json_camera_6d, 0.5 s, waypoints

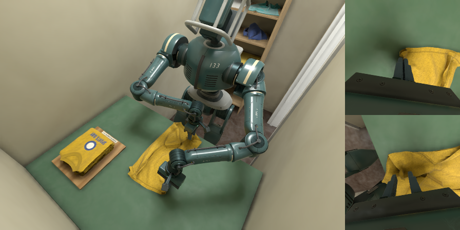R 106 114 988, -3 69 73, -60 57 -57, 30. L -25 321 802, -21 75 63, -80 -51 33, 2. Base. Camera 1633, 3 -68 -73
{"right": {"position": [0.106, 0.114, 0.988], "rotation": [0.803, 0.452, -0.389, -0.595, 0.570, -0.566], "gripper": 0.030}, "left": {"position": [-0.025, 0.321, 0.802], "rotation": [-0.566, 0.433, -0.701, -0.797, -0.506, 0.330], "gripper": 0.002}, "base": [0.000, 0.000, 0.000]}

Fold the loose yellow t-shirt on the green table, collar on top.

{"right": {"position": [0.099, 0.120, 1.005], "rotation": [0.803, 0.452, -0.389, -0.595, 0.570, -0.566], "gripper": 0.030}, "left": {"position": [-0.025, 0.321, 0.802], "rotation": [-0.566, 0.433, -0.701, -0.797, -0.506, 0.330], "gripper": 0.000}, "base": [0.000, 0.000, 0.000]}
